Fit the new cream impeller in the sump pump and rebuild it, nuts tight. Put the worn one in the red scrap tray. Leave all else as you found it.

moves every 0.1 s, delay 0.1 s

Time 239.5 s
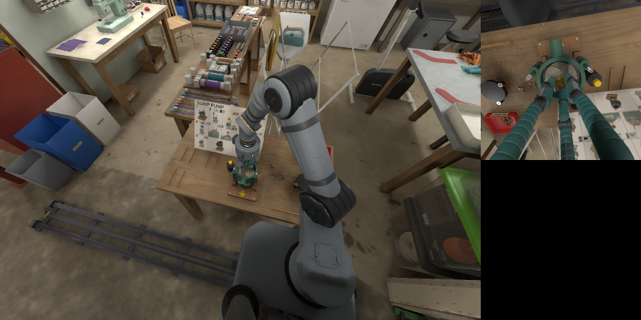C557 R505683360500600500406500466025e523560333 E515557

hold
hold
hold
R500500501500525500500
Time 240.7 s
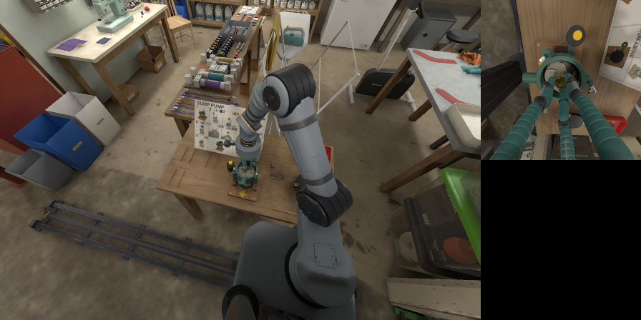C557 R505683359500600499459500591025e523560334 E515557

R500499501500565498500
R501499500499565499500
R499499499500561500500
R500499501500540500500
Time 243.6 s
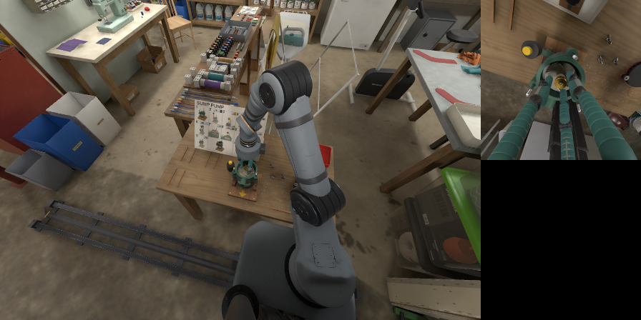C557 R505683360500600500565500576036e521558334 E515557

R500483500
R501476500
R504472500500496500500
R509472500500490500540
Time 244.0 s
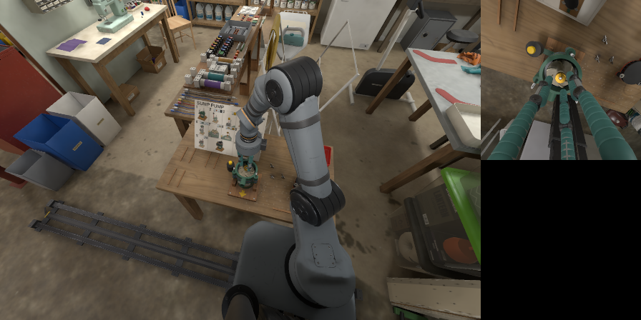C557 R505674360500600500564500577036e523554330 E515557

R521478500500479500540
R534486500499467500540
R546495500499455500540
R554501500499446500540
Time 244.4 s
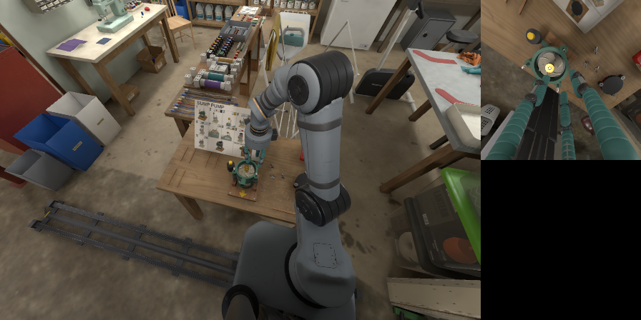C557 R516666360500600500531500595053e533549325 E515557

R558503500500442500540
R557504500500442500540
R555507500500442500540
R553513499499441500540
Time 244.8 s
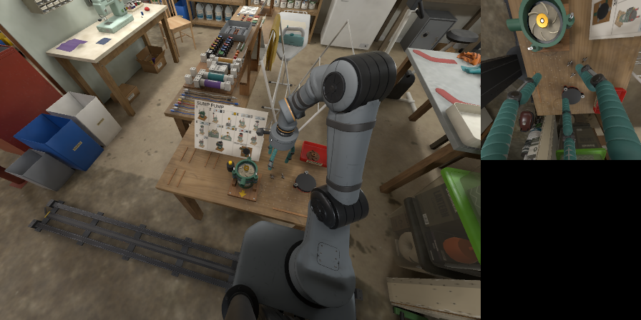C557 R540668360500600501449499586089e549548324 E515557

R549521500499441500500
R546530500500441500500
R541537500500442500500
R539540500500442500500
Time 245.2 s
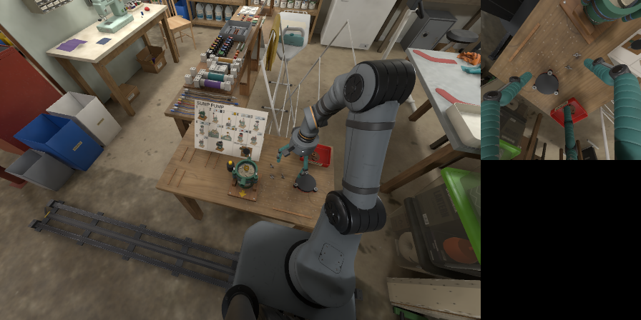C557 R561678360500600500401500516124e563553328 E515557

R539543501500441500500
R538543500501442501500
R537543500501444501500
R534541500501448500500
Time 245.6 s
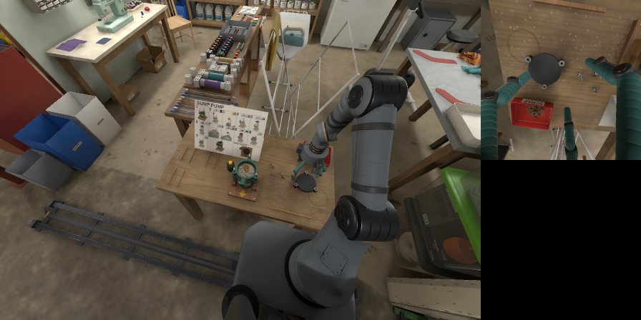C557 R578697359499600499424499435124e576567337 E515557

R528538500501458500500
R520533500501469500500
R511524500501482499500
R504516501501493499500
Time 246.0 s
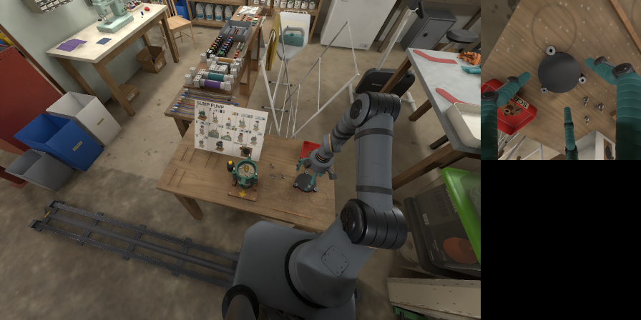C557 R589713359499600499471499404124e586581342 E515557

R501507500
R500502500500500500500
hold
hold
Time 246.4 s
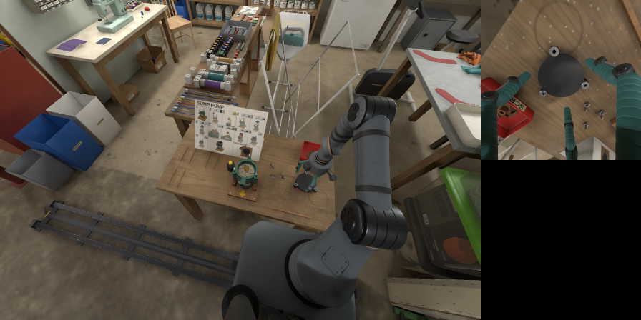C557 R589716360500600500474500403124e587585344 E515557

R500504499
R500510499
R501517499500499500500
R501522499
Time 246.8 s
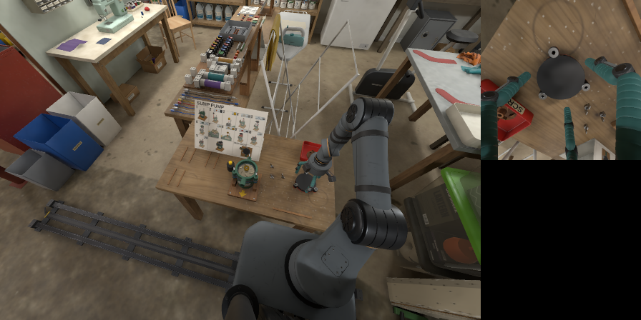C557 R589719359500600500475500403124e587587345 E515557

R500521499
R500516500501500500480
R500508500
hold
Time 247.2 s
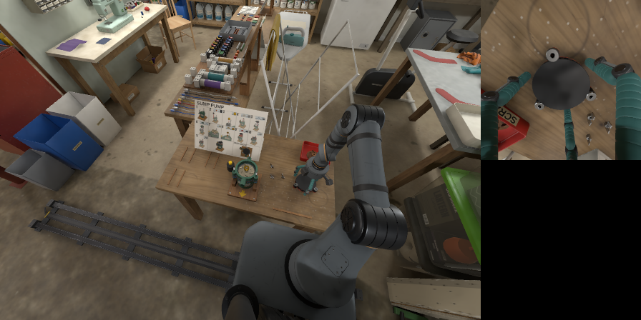C557 R589727359500600500475500403121e588595347 E515557

R500500500
hold
hold
R500500500500500500492
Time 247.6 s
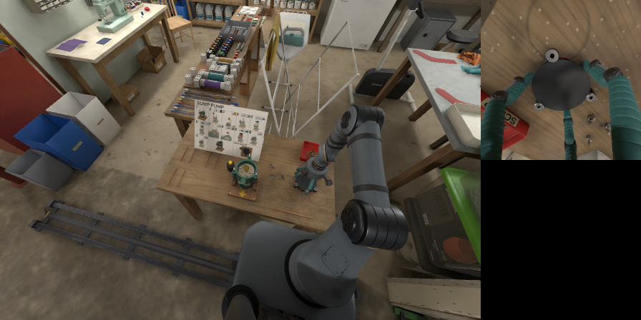C557 R589727359500600500475500403110e588595347 E515557

hold
hold
hold
R500498500
R500495500
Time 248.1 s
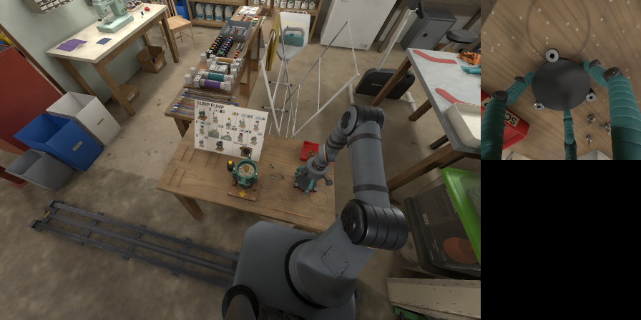C557 R589727359500600500475500403109e588595347 E515557

R500490500
R500485500
R500480500
R499477500e498479491
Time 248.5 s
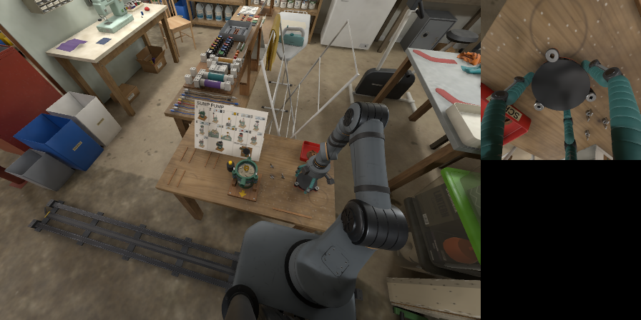C557 R589722359500600500475500403109e588592346 E515557

R496475500e496478490
R493473500e493476491
R488471500e489474493
R482470500e485475491
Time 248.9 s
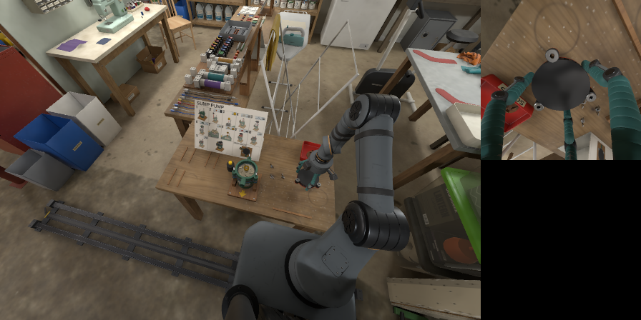C557 R587710359500600501475500403109e586581342 E515557

R477468501e481473490
R474468500e480474487
R473468500e479474488
R472467500499500500500e479474485
